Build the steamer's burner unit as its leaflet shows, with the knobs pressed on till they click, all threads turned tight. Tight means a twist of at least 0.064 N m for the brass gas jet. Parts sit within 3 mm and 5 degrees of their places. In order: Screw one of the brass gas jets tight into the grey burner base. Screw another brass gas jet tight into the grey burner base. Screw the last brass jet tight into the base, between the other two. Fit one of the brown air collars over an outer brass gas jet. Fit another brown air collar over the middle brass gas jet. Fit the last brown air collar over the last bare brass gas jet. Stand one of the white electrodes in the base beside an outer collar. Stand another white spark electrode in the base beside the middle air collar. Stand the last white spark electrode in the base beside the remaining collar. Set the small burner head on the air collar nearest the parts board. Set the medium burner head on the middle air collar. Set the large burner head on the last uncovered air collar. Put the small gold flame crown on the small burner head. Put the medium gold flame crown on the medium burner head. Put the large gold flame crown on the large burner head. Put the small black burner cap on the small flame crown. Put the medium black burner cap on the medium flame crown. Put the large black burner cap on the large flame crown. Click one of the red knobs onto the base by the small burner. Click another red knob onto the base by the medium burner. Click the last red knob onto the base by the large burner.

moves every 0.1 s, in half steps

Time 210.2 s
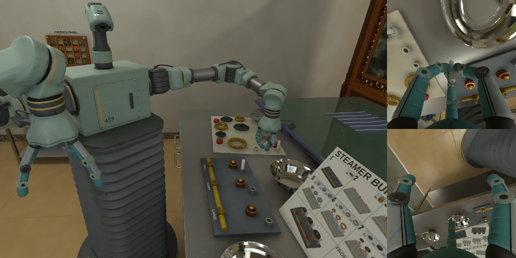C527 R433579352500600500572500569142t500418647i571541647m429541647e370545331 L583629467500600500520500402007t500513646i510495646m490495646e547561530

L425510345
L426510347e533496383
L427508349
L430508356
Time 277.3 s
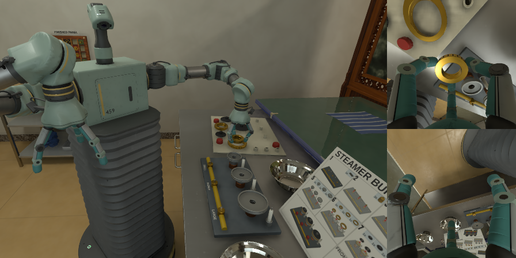C527 R428579372500600500572500570142t500418647i571541647m429541647e366544350 L555629486500600500594500467060t500538646i533481646m467482646e538565558

L462480352
L466484372
L473492400
L479496426
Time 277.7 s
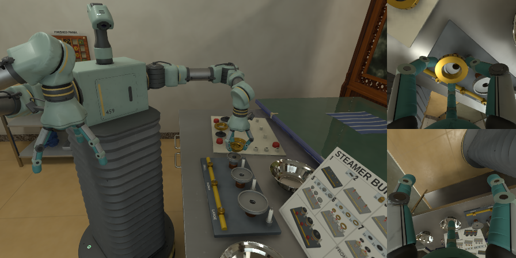C527 R428579371500600500572500570142t500418647i571541647m429541647e366544350 L551628468500600500594500467060t500538646i533481646m467482646e545565538

L486500456
hold
hold
Lm513506496
hold
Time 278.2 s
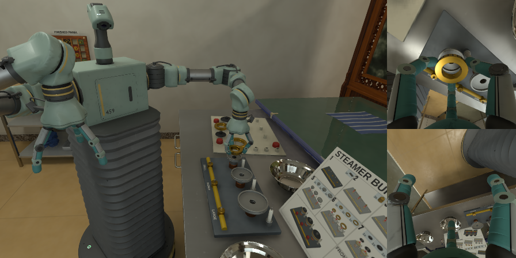C527 R428579372500600500572500570142t500418647i571541647m429541647e366544350 L549628462500600500594500467060t500538646i533481646m467481646e547565533

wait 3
L499496503
hold
hold
L499512503
L497526504
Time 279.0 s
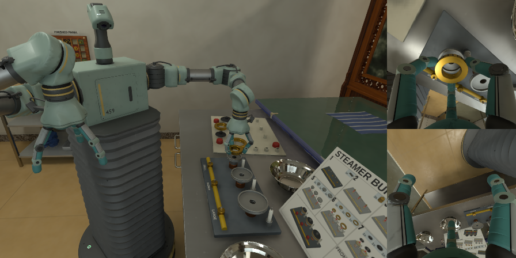C527 R428579371500600500572500570142t500418647i571541647m429541647e366544350 L549628463500600500594500467060t500538646i533481646m468481646e547565533

L497536504
L496532502
L498522501
hold
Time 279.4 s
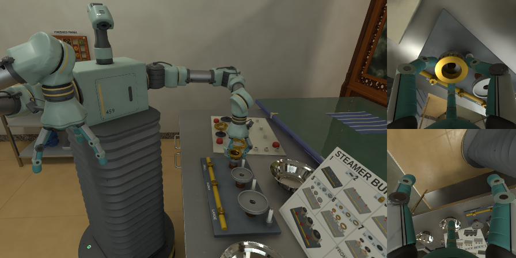C527 R428579371500600500572500570142t500418647i571541647m429541647e366544350 L549634463500600500594500467060t500538646i533481646m468481646e547568533

L498502501
hold
Lt500489497i487506497m513507497
hold
Lt500492498i490505498m510505498
Lt500498499i497502499m503502499
Lt500501500i501500500m499500500
L498496501t500503500i502499500m498499500
